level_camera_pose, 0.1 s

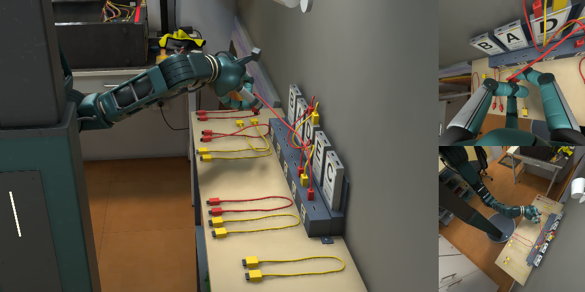R 81 521 1172, 62 71 33, -36 63 -68, 17, tips 0 22 124, 12 7 151, -12 7 150. Base. Camera 688, 0 48 88, 100 0 0
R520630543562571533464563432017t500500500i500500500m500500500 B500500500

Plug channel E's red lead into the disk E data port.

R522630535566569530456567441002t500500499i479488485m521488485
